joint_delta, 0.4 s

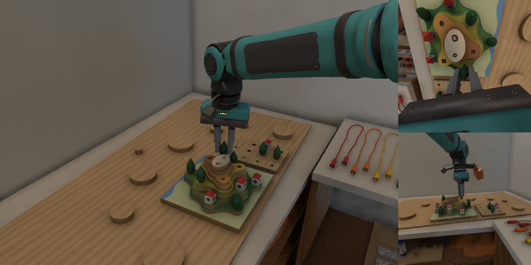R joints 3 9 99 0 72 46, 736 -39 66, 0 0 -100, 76 65 0, 20. Camera 184 407 503, 73 -49 -49, -56 -83 -1

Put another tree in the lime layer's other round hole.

R501502509500489499496
